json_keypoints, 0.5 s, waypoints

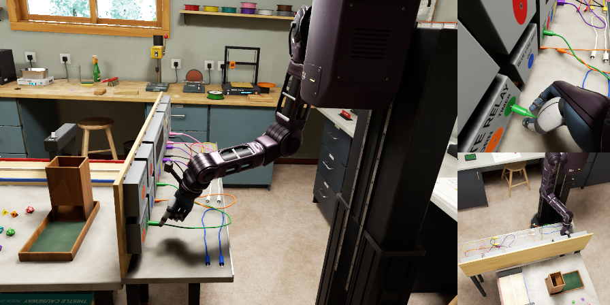R 447 -87 76, 55 45 -71, 0 -84 -53, 7, tips 13 25 105, 13 52 106, 5 37 63, -8 34 56, -18 33 50. Base. Camera 359 706 611, -10 -92 -38, -100 8 6
{"arm": {"points": [381.0, -141.2, 160.4, 446.6, -75.7, 82.9, 446.7, -98.9, 68.3], "thumb": [12.8, 24.6, 104.9], "index": [12.8, 52.4, 105.8], "middle": [5.2, 36.9, 62.5], "ring": [-8.4, 33.9, 55.7], "little": [-18.2, 33.4, 49.8]}, "base": [0.0, 0.0, 0.000]}

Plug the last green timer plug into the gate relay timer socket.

{"arm": {"points": [381.1, -140.3, 160.4, 446.7, -77.9, 81.0, 446.8, -94.8, 70.3], "thumb": [12.9, 35.1, 103.9], "index": [13.6, 45.4, 105.2], "middle": [5.2, 36.9, 62.7], "ring": [-8.5, 34.0, 55.1], "little": [-17.7, 33.4, 49.1]}, "base": [0.0, -0.2, 0.000]}
